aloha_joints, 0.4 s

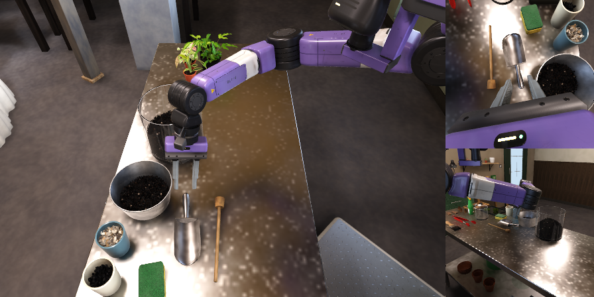R joints -11 74 -86 80 -94 73 -56, 646 528 120, -20 31 -93, 59 79 14, 40. Torso joints 549. Camera 213 772 837, 48 -44 -76, -68 -73 -1
[-0.191, 1.298, -1.505, 1.403, -1.647, 1.270, -0.970, 0.36, 0.549]

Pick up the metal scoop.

[-0.230, 1.200, -1.530, 1.295, -1.714, 1.200, -1.054, 0.33, 0.552]
